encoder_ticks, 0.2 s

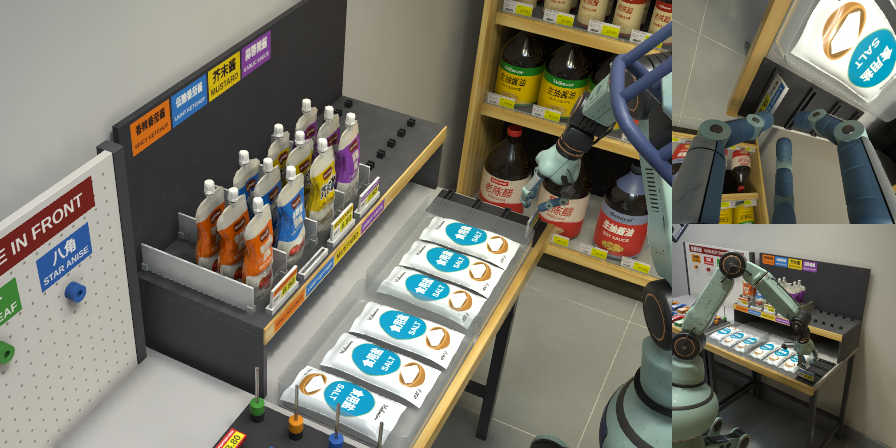R joints 56 18 110 39 41 -83, 324 -371 92, 31 0 -95, 95 -1 31, 25, tips 0 -21 147, 17 10 146, -18 11 146. Torso joints 118. Base. Camera 9 1290 1214, 34 -72 -60, -89 -46 4
2682,2249,3298,2490,2515,1109,25,0,-21,147,17,10,146,-18,11,146,118,0,0,2048

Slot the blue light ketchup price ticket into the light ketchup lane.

2694,2258,3295,2491,2512,1096,25,0,-22,146,18,10,146,-18,10,146,118,0,0,2048
